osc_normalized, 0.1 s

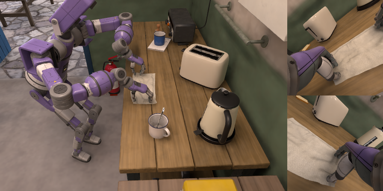R 600 -87 879, 8 3 -100, 93 35 8, 71, tips 15 4 125, 21 90 126, 4 90 126, -13 90 122. L 498 130 891, 0 0 -100, -94 -34 0, 22, tips 15 -27 124, 21 -64 126, 4 -65 125, -12 -65 122. Camera 905 -933 1691, -25 71 -66, 95 32 -2

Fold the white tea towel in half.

[0.000, 0.000, 0.000, 0.000, 0.000, 0.000, -0.50, 0.000, 0.000, 0.000, 0.000, 0.000, 0.000, 0.000, 0.000, 0.000, 0.000, 0.000, 0.000, -0.006, -0.005, -0.003, 0.000, 0.000, 0.000, 0.63, 0.000, 0.019, 0.006, 0.000, -0.021, 0.007, 0.000, -0.005, 0.007, 0.000, 0.000, 0.000]
